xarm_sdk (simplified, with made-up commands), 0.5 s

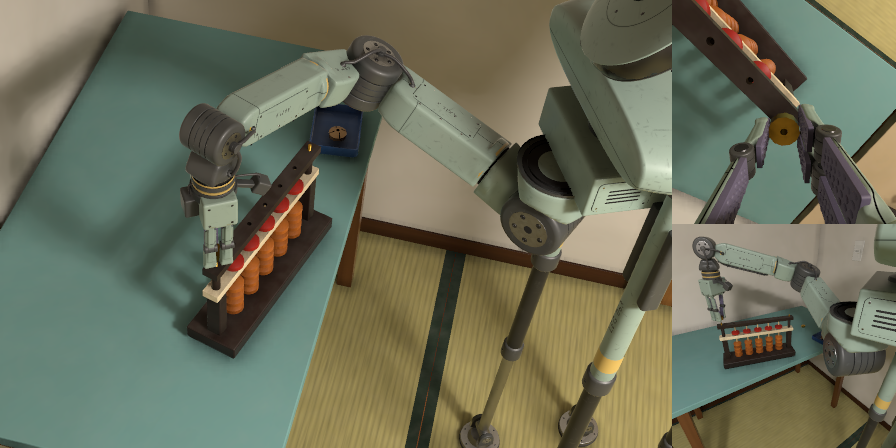R 753 -33 992, 0 0 -100, -11 99 0, 25. Base. Camera 886 1045 2300, -19 -63 -75, -98 21 7
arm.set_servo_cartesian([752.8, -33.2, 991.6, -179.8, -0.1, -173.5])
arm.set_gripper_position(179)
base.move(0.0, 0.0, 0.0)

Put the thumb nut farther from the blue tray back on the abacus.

arm.set_servo_cartesian([753.1, -32.5, 974.9, -179.9, -0.1, -173.6])
arm.set_gripper_position(146)
